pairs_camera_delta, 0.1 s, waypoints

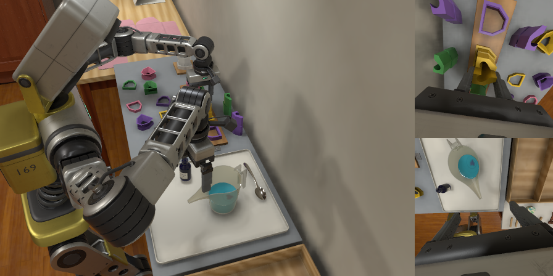R -30 77 903, -1 72 70, 46 62 -63, 110. L -15 -146 1364, -1 72 70, -96 19 -20, 41. Base. Camera 1806, 1 -72 -70

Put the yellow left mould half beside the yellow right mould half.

R: position x=+0 y=+0 z=+0 | L: position x=+1 y=+10 z=+6 rotation rx=-0.1 ry=+0.0 rz=+0.0 grip=-10 | base forward=-1 left=+0 turn_left=+0.0
